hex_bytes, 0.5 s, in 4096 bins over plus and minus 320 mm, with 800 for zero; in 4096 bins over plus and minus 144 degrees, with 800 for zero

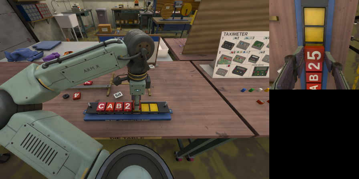R 8 337 257, 0 100 0, 2 0 -100, 45. Base. Head 0 45. Camera 420, 0 71 71, 100 0 0

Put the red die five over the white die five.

80680085A800800800B4D800800800800800
